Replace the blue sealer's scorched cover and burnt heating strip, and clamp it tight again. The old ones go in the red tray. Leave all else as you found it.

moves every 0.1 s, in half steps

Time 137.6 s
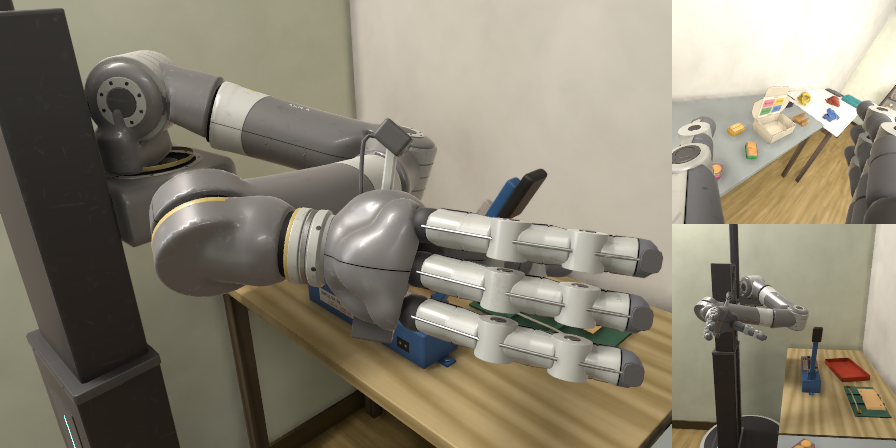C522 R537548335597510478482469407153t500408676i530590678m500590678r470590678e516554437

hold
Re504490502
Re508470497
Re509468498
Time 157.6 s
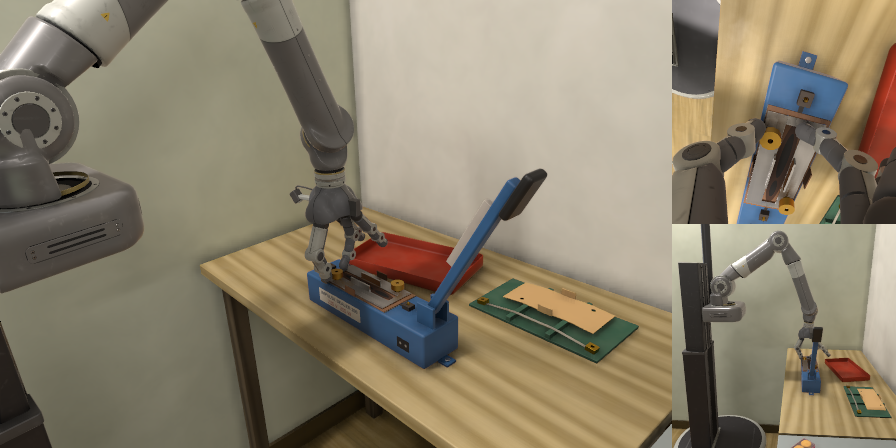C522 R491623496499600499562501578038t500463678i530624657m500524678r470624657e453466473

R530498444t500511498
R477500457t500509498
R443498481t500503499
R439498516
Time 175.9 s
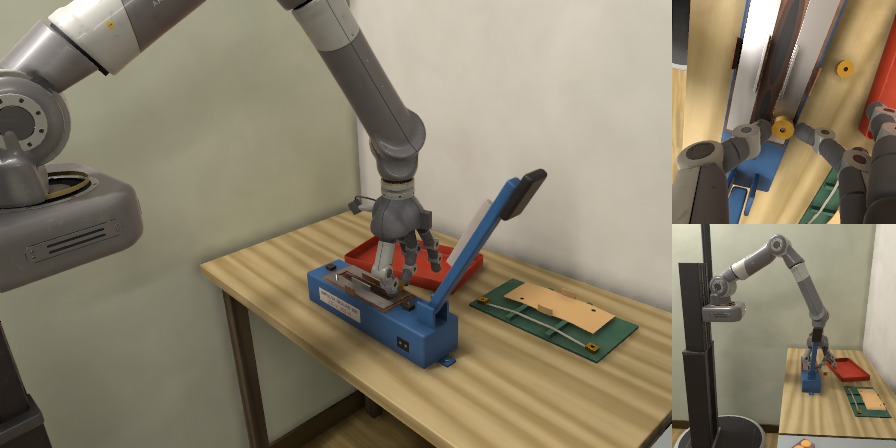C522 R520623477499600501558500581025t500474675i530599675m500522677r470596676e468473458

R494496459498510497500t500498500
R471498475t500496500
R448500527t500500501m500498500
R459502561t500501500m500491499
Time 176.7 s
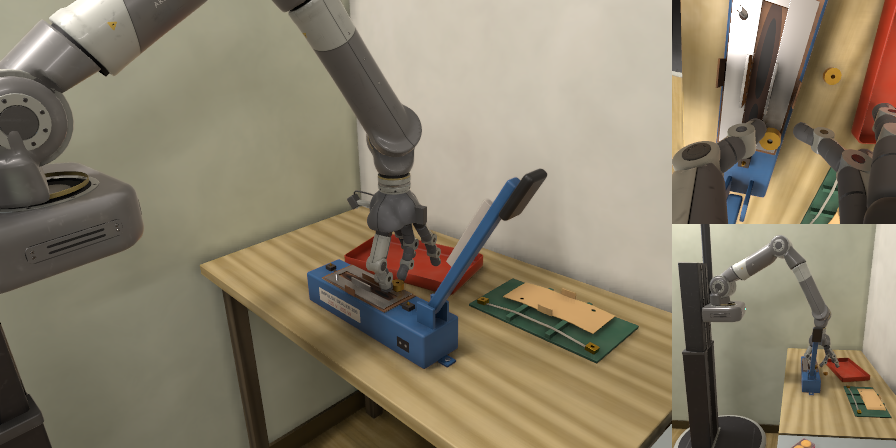C522 R520623481499600499563502578035t500464677i530608670m500522677r470605671e466473463

R548498441t500507499i500511492m500504501r500515490
R508500448t500512497i500507495
R456502465t500506498i500505496r500507495
R437498500
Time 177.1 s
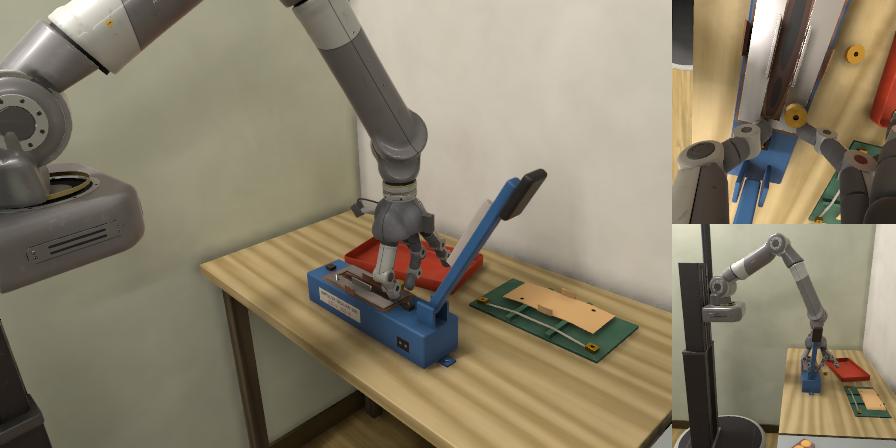C522 R519623472500600500562500578032t500474675i530619662m500529679r470618663e468471457

R445498534t500499500i500503497r500504497
R464504555i500503497m500491498
R501502554i500503498m500488497
R539500535i500506495m500495499r500502498
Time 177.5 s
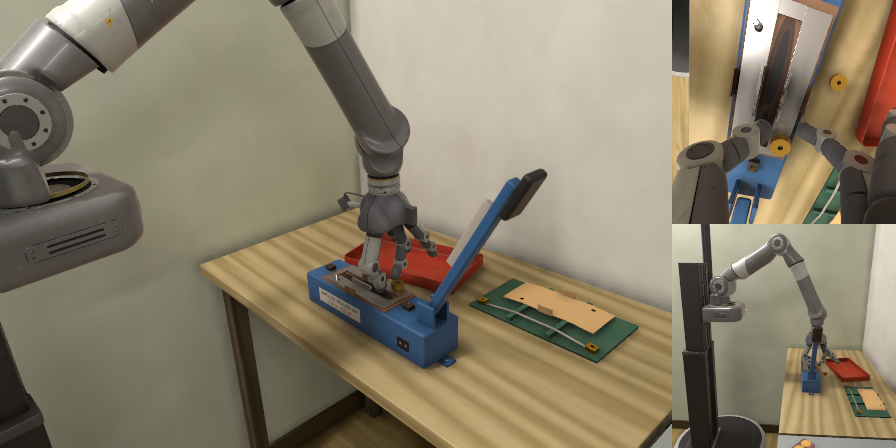C522 R516623483500600500562500579028t500474675i530617664m500524678r470620661e465471463

R561500501i500507494m500499500r500503497
R555500466i500506495m500501500r500503497
R545498441t500507499
R506500448t500512498
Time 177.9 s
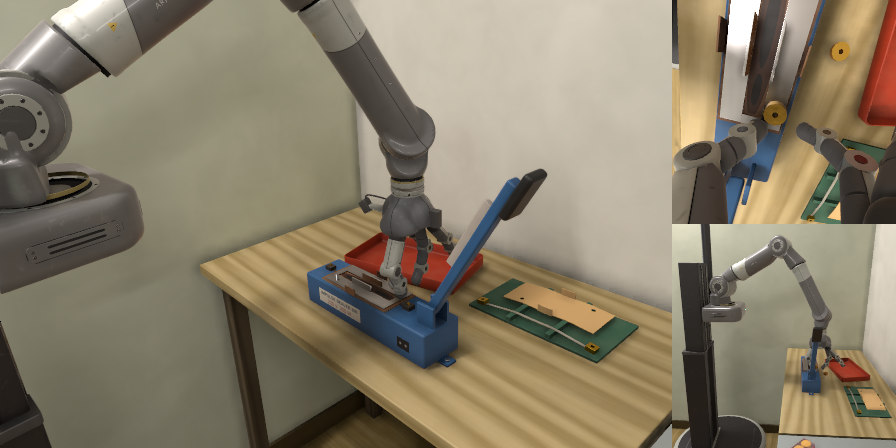C522 R524623476500600500562500578033t500469676i530624658m500525678r470623658e469474459

R456500465t500505499m500501500r500501500
R439498499t500502500
R447498536t500499500i500501499
R464504558m500491498
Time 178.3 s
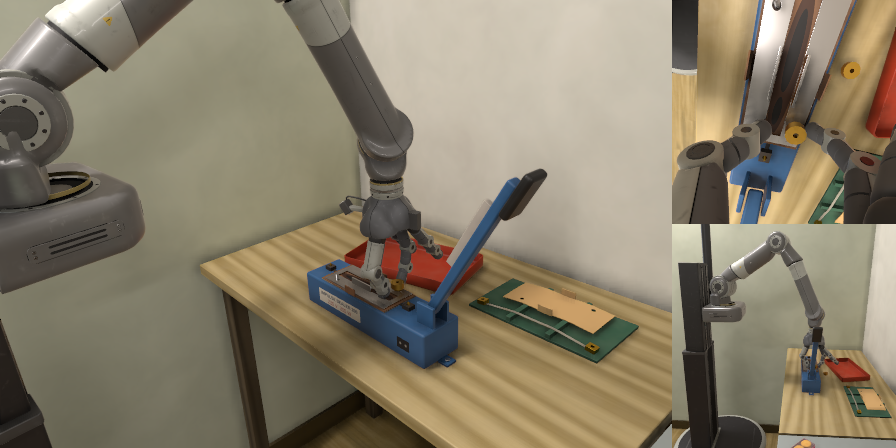C522 R514623477500600500562500578035t500473676i530623658m500532679r470624657e466469459

R500502556m500488498
R539498535i500502498m500496499
R563500500m500499500r500500499
R555500466m500501500
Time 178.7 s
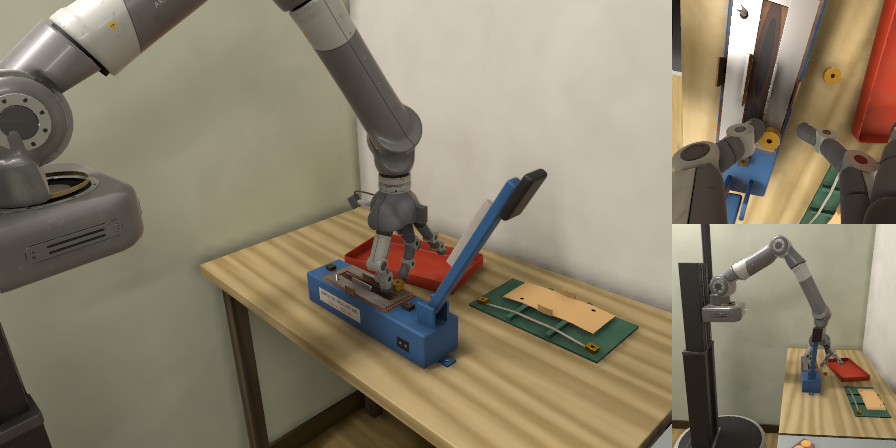C522 R520623481499600499562502578039t500463677i530623659m500524678r470623659e466473463

R545498441t500508499r500501499
R506500448t500512498r500505496
R456500465t500506499i500503497r500505496
R439498499t500502500r500503497
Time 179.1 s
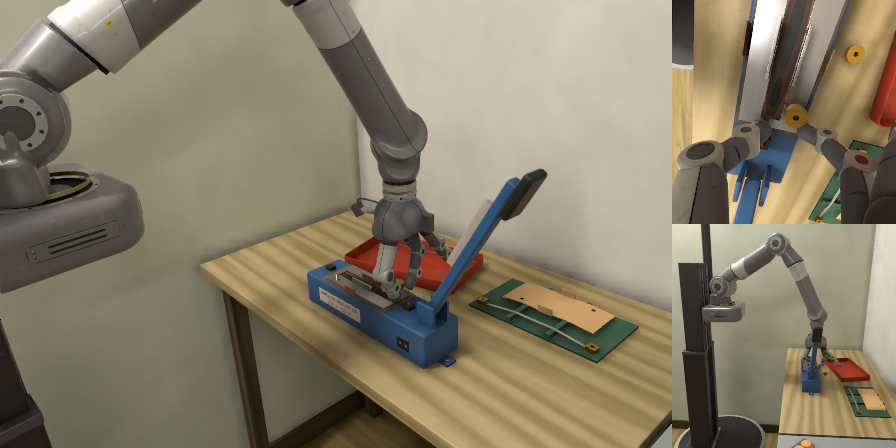C522 R519622472501600500562500578033t500473676i530623659m500529679r470625657e468471456

R445500534t500499500
R462504556m500491498
R501502554m500488498r500503497
R541498534m500496499
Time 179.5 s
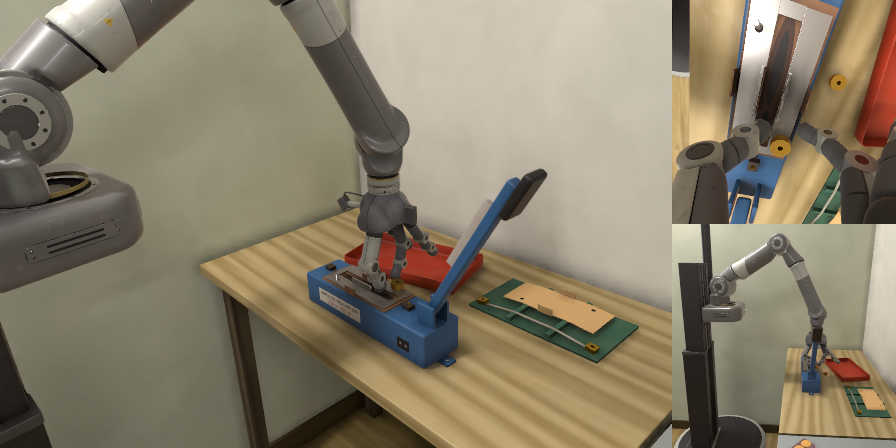C522 R516623483500600500562500579029t500472676i530622659m500525678r470622660e465470462

R563500500m500499500
R554500469m500501500e521518484
R543498445t500508499
R504500449t500512498
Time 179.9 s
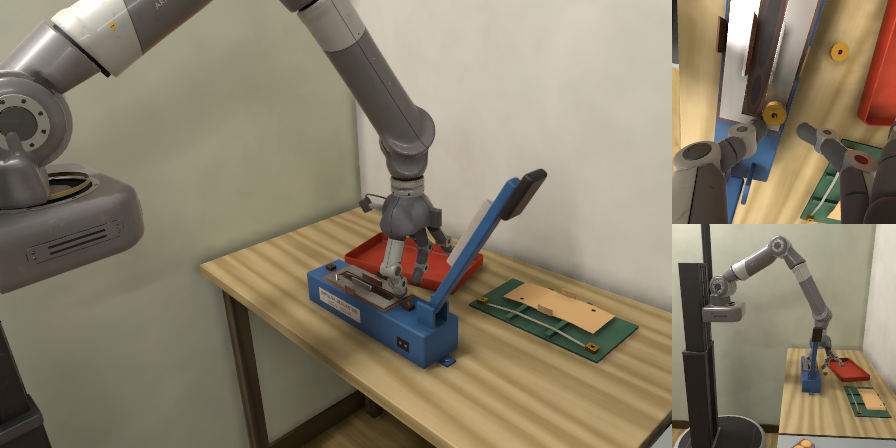C522 R525623475500600500562500578032t500470676i530622659m500525678r470622659e468474460

R458498464t500506499
R439498499
R445500534t500499500
R464504555t500499500m500492498
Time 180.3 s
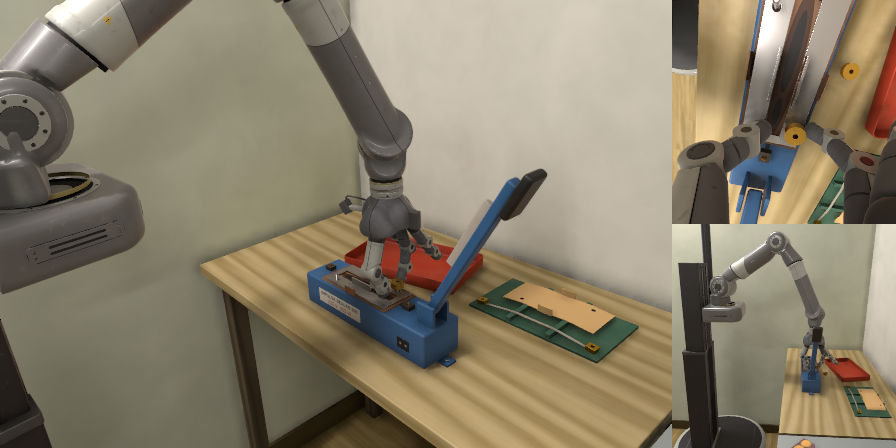C522 R514622477500600500562500578035t500473676i530622659m500531679r470622659e465469459

R501502554m500489498
R541500534m500496499
R562502498m500499500
R553498467
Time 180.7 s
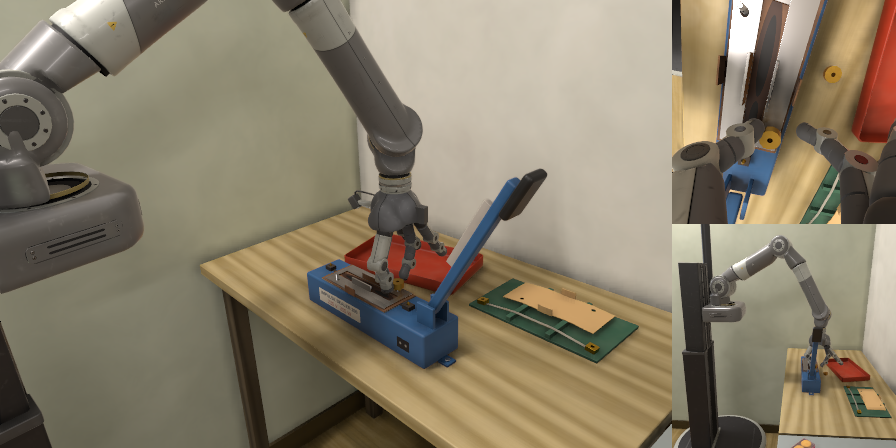C522 R520623481499600499562501578039t500463677i530622659m500525678r470622659e466473463

R543496445t500508499
R519500453t500512498
R501500474t500506499
Rt500502499
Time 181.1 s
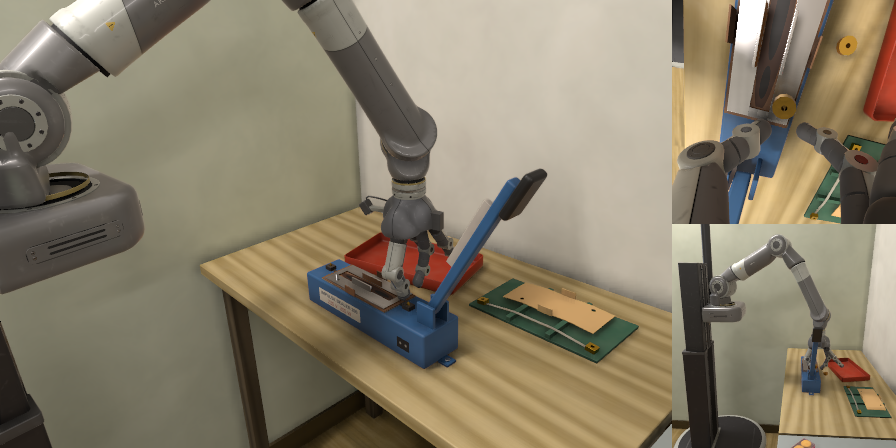C522 R525622473500600500562500579028t500473676i530622659m500525678r470622659e469473457

Rt500499500
Rt500499500
hold
R494500499
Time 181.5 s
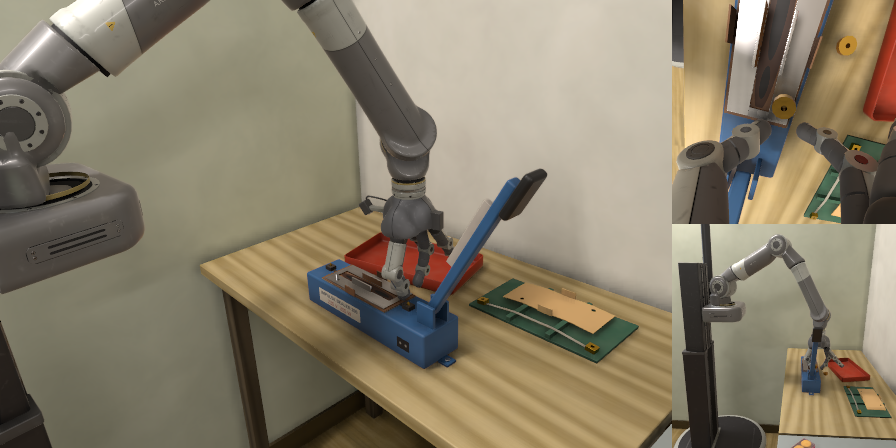C522 R525622473500600500562500579029t500473676i530622659m500525678r470622659e469473457

R471500495
R445498494
R441498518
R452500546
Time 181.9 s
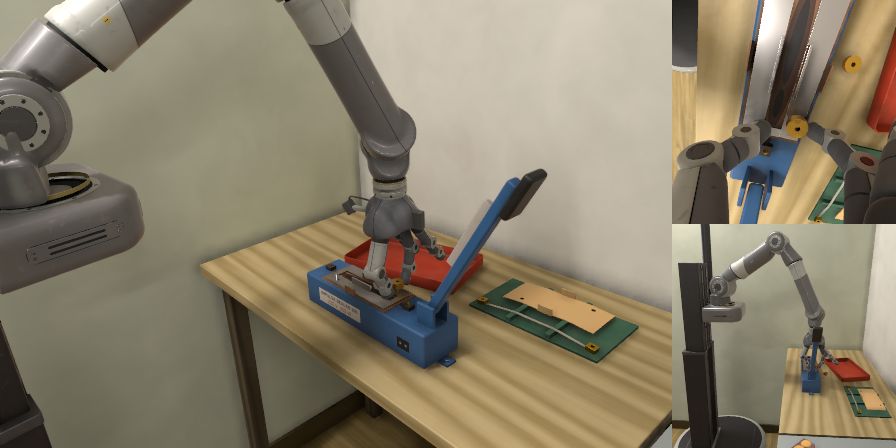C522 R515622476501600501562499578039t500473676i530622659m500535680r470622659e466469458

R481502557m500488498
R524500547
R552500516m500498500
R561500484
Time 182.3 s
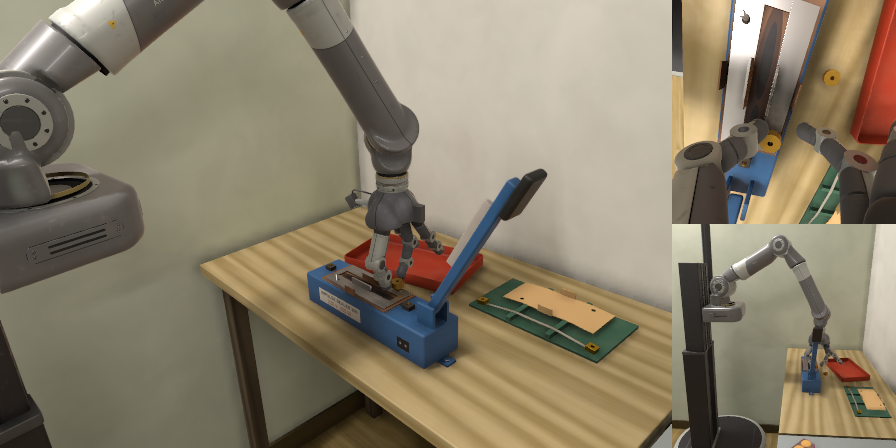C522 R519622483498600499562501578035t500466677i530622659m500524678r470622659e465472464

R552498453m500501500
R531500441t500511498
R479500456t500510498
R443498481t500503499
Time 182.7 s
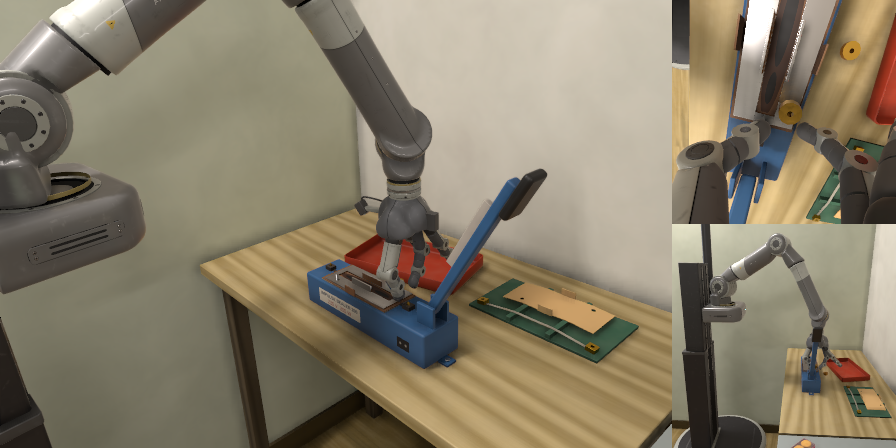C522 R522622473500600500562500578030t500472676i530622659m500525678r470622659e468472457

R439498516
R452502546t500499500
R482504556m500488498
R525500549m500492498
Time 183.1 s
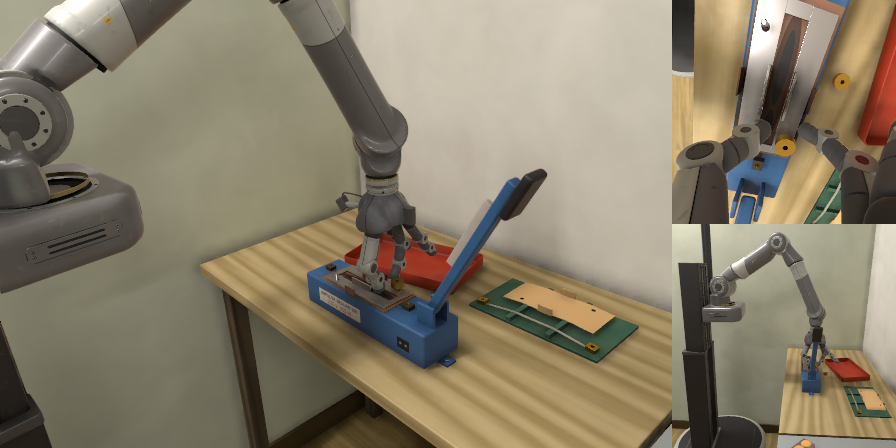C522 R515622482500600500562500578030t500473675i530622659m500526678r470623659e464469462

R553500517m500498499
R559500482
R549498452m500501501
R530500440t500510499
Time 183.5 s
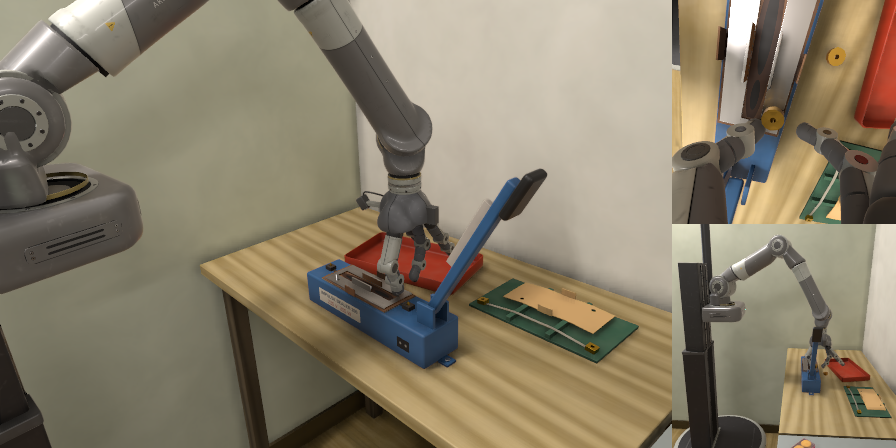C522 R524622477500600500562500578034t500468676i530622659m500525678r470623659e468473460

R479502456t500509499
R444496480t500503500
R441498518
R452502549t500499500m500497499
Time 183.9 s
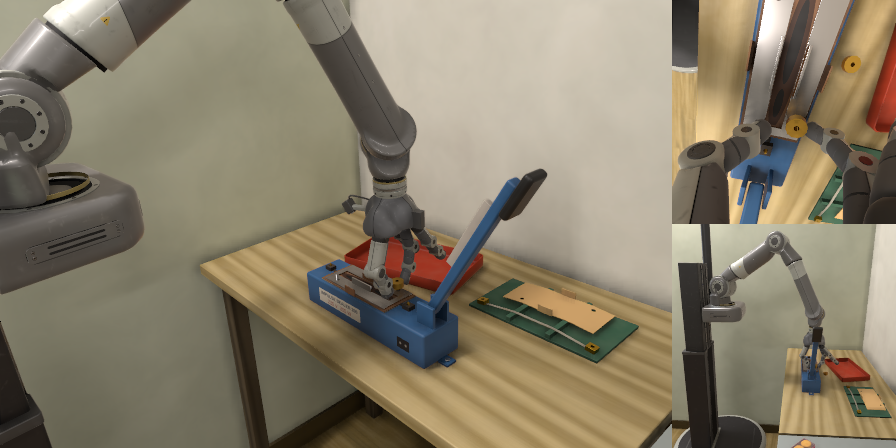C522 R515622476500600501562499578038t500473676i530622659m500534680r470623659e466469458

R481504557m500489497
R524498547e498520534
R553500517m500498500
R561502484
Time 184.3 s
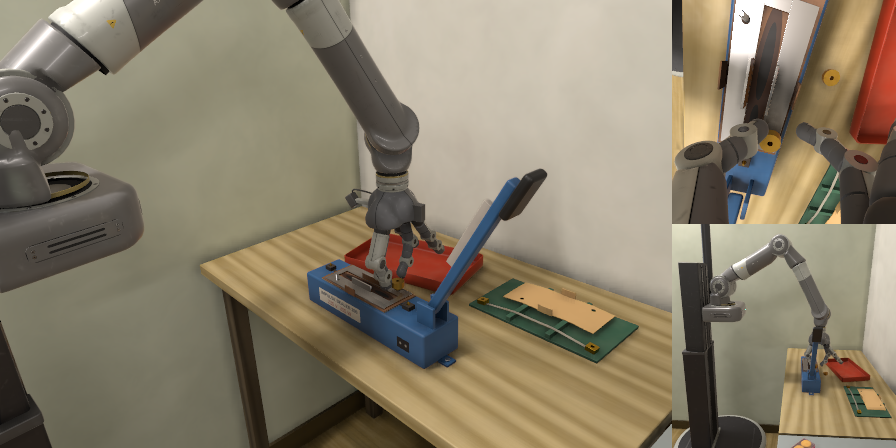C522 R519622483498600500562501578035t500466677i530622659m500525678r470623659e465472464

R549500452m500501500
R532500443502500496500t500510498
R487502480502508499500t500509498
R461498517500518500500t500503499
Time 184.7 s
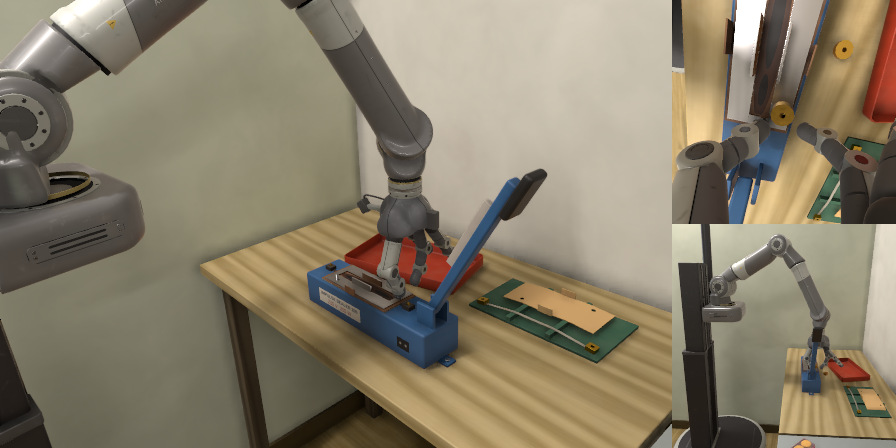C522 R522622476500600500566500575030t500472676i530622659m500525678r470623659e468472459

R468500524499528498500
R490502507500532500500
R500500497500520500500
R502500499500506500500
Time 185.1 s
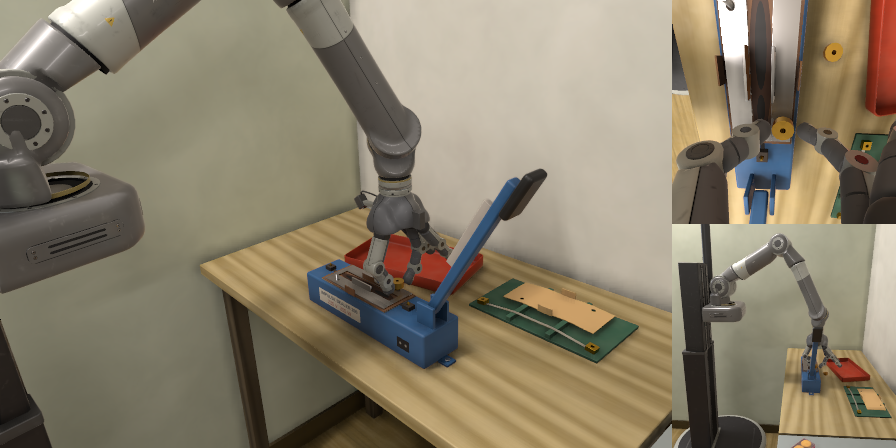C522 R519622477500600500578500563030t500473676i530622659m500525678r470623659e465471463

R498500501
Rt500504500i500502498m500497500r500502498
Rm500496500
Rt500504500
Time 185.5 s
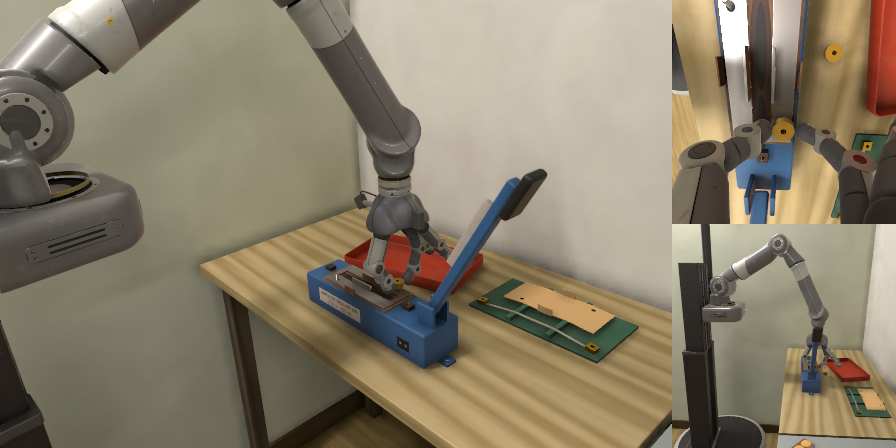C522 R519622477500600500578500563026t500475676i530622660m500523678r470622659e465471463

Rt500499500i500503497m500496500
Rm500499500
Rt500507498i500502498m500491497r500501499
Rt500515495i500498501m500481492r500498502
Rt500520493i500495504m500473488r500494505
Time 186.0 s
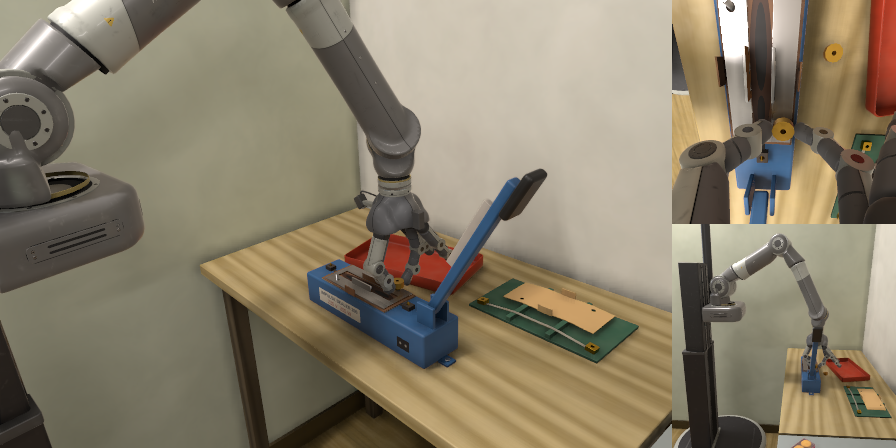C522 R519622478500600500578500563021t500476675i530619662m500520677r470620661e465471463

Ri500493505r500492506
R500496500500498500500t500518493i500495504m500473488r500491506
R501496502500494500500i500496502r500493505
R500496503500488500500i500499501r500492505
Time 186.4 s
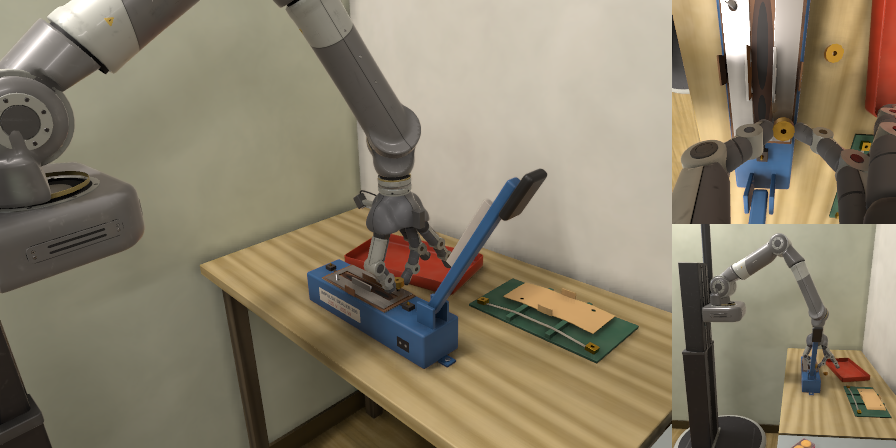C522 R519622477500600500577500564020t500477675i530609669m500520677r470611668e465471463

R498496501500480500500t500518493r500492505
R500496500500472500500i500496503
R500498500500466500500i500498501r500494503
R500498500500464500500
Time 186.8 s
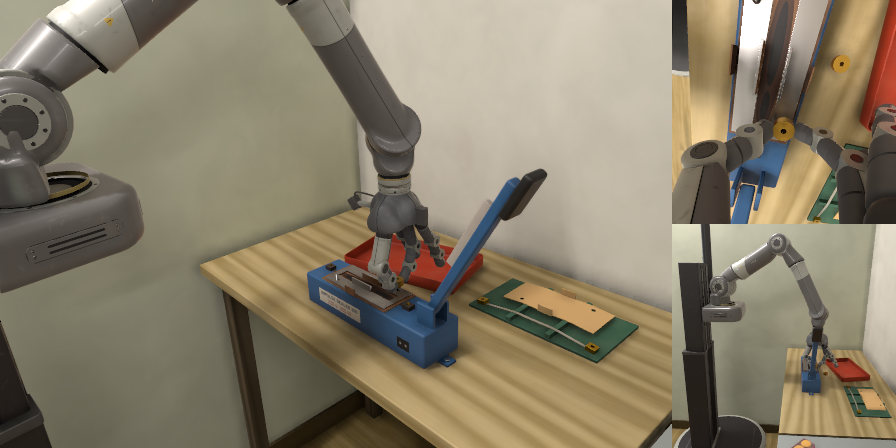C522 R519621478500600500562500578020t500477675i530606671m500520677r470603673e466471461

R500498500500468500500r500495502
R500498500500480500500r500495502
hold
Rr500496502
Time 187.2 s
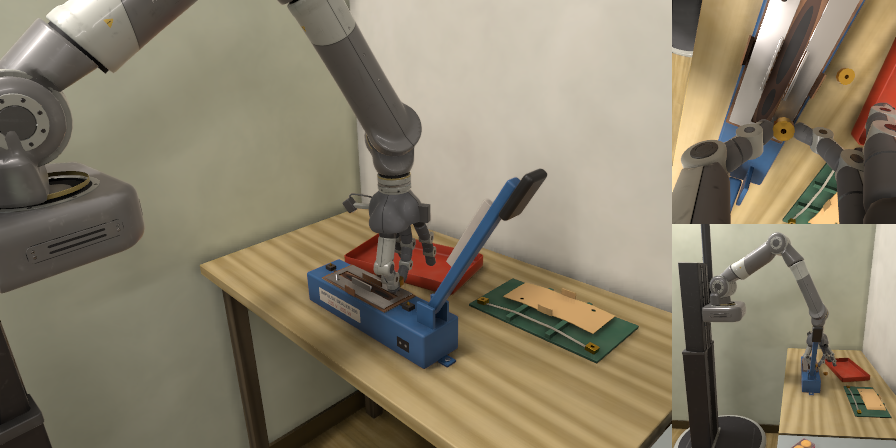C522 R519621478500600500548500587020t500477675i530603673m500520677r470598675e467470459

hold
hold
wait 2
R498502501
hold
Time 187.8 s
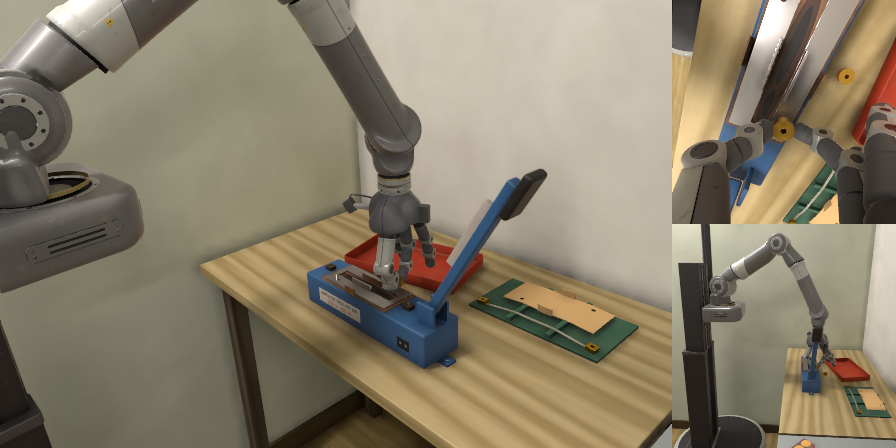C522 R519622478500600500549500587020t500477675i530603674m500520677r470594677e467470459

hold
hold
R500500500500512500500t500509497i500503498m500486495
R500500500500522500500t500499500i500501500m500499500
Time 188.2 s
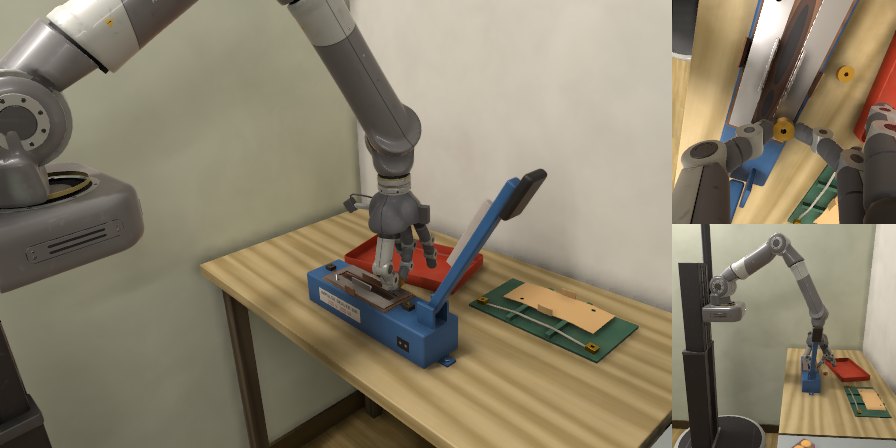C522 R519622478500600500552500585020t500477675i530603674m500520677r470594677e466471459

R500500500500516500500t500498500m500501500
R500500500t500497500m500502500
hold
R500500500m500501500r500502499
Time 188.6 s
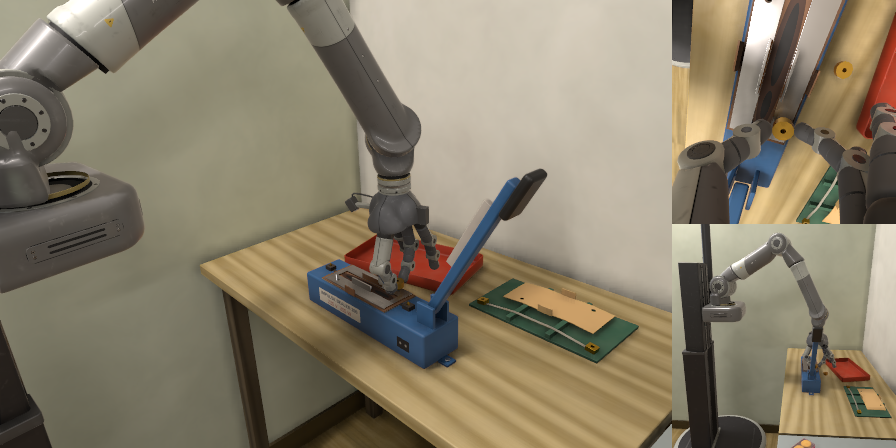C522 R519622478500600500558500582025t500474676i530603673m500522677r470594677e466471460

Ri500501500m500501500r500504498
Ri500511493m500502500r500516492
R503500498t500499500i500515489m500502500r500519489
R521500481500506500500i500511492m500502500r500521486
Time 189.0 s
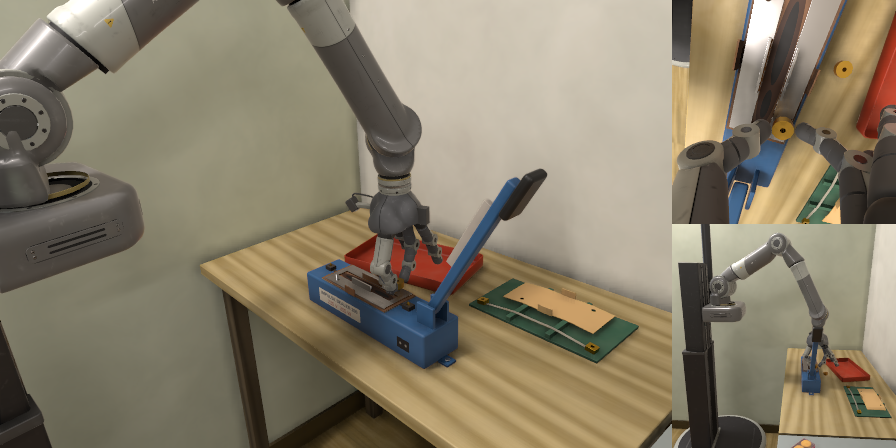C522 R520622477500600500558500581028t500473676i530614666m500524678r470610668e466471460

R533502467500510500500i500508494r500515488
R500502470501508502500i500508493r500511491
R456500485i500507494
R441498518
